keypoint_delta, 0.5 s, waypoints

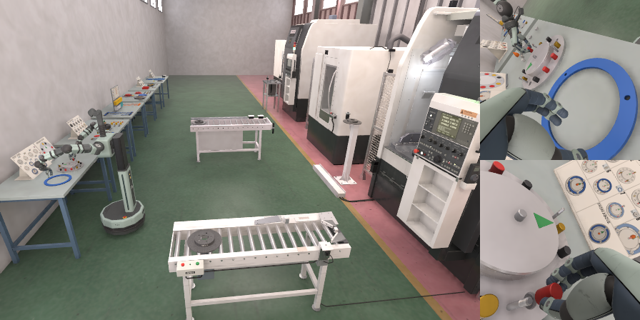R -2023 1397 3093, 0 100 0, -80 0 -60, 12, tips 13 27 104, 20 51 105, 4 51 105, -9 36 47. L -1944 1339 2535, 1 100 1, 12 1 -99, 41, tips 13 -12 104, 20 -66 105, 5 -67 105, -8 -34 56. Base. Camera 2307, 1 41 91, 100 -1 0

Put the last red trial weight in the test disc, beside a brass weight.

R500513501490499493509499507t502518493i498489496m500491496r500500500 L500500500501500496499500505t500500500i500500500m500500500r500500500 B500500500
